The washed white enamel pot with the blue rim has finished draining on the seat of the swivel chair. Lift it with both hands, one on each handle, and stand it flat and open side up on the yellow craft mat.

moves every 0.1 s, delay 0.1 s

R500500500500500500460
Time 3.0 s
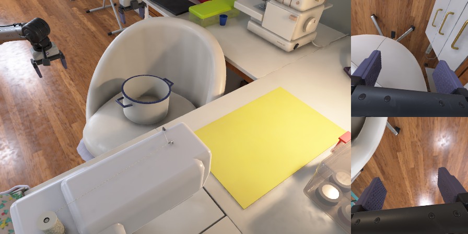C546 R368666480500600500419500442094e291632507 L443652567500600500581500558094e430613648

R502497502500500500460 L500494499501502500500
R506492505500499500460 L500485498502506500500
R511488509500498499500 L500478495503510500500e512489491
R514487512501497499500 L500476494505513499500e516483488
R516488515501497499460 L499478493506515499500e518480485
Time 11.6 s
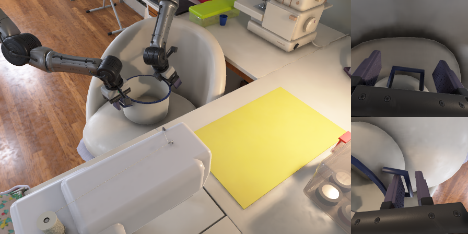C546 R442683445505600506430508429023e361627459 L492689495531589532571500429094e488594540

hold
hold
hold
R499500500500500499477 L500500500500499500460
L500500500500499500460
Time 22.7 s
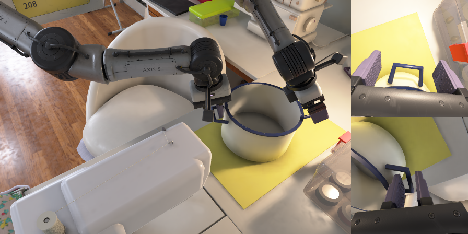C546 R524626380521598502403521491022e433583381 L592624386557582505509501400094e537563456

R482454508 L472457505
R477460514 L469462510
R475469517 L470470512e505479520
R477478516e489501486 L475478511
R482485512e491497488 L480484509
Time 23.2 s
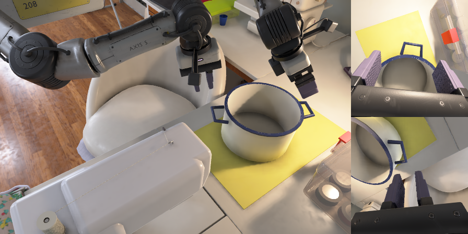C546 R515605384521598502403521491022e427581371 L578604389557582505508500400094e540552466

R489490507e495493491 L487491505
L495498502
hold
hold
hold
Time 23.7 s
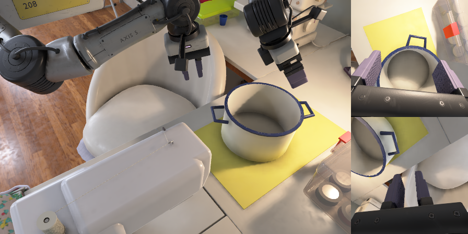C546 R510600388521598502403521491022e425580367 L572600391557582505509501400094e541548469

hold
hold
R499501501
hold
hold
hold
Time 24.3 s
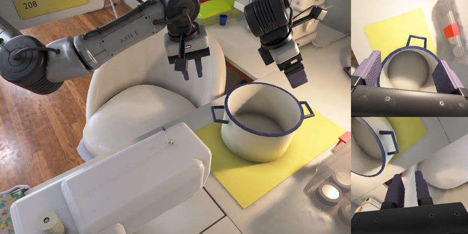C546 R509600388521598502403521491022e425580367 L572600391557582506509501400094e541548469

hold
hold
hold
hold
hold
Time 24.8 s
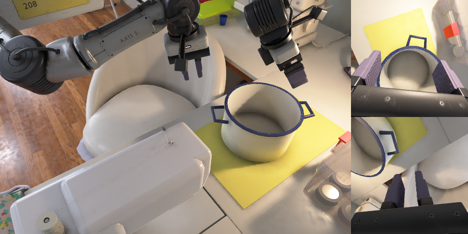C546 R509600388521598502403521491022e424580367 L572600391557582506509501400094e541548469

hold
hold
hold
hold
hold
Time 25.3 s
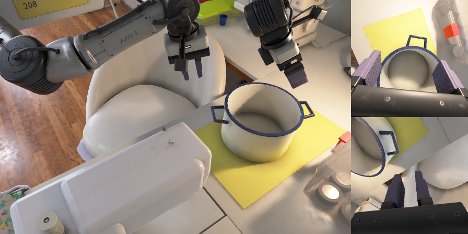C546 R509600388521598502403521491022e424580367 L572600391557582506509501400094e541548469

done
